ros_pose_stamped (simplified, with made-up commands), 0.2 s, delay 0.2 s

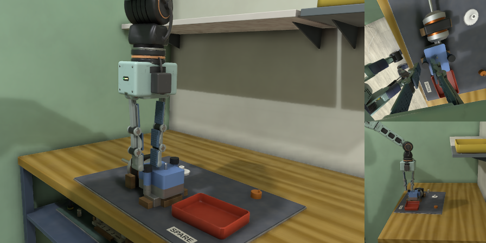R 465 164 100, -1 -1 -100, 100 -5 -1, 29. Base. Camera 95 -313 288, 68 71 -19, 72 -69 3
pose: {position: {x: 0.4646, y: 0.1644, z: 0.0998}, orientation: {x: 0.723, y: 0.690, z: -0.004, w: 0.000}}
gripper: {position: 0.0295}
base: {forward: 0.0000, left: 0.0000, turn_left: 0.000}

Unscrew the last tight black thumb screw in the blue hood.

pose: {position: {x: 0.4648, y: 0.1646, z: 0.0972}, orientation: {x: 0.857, y: 0.516, z: -0.002, w: 0.001}}
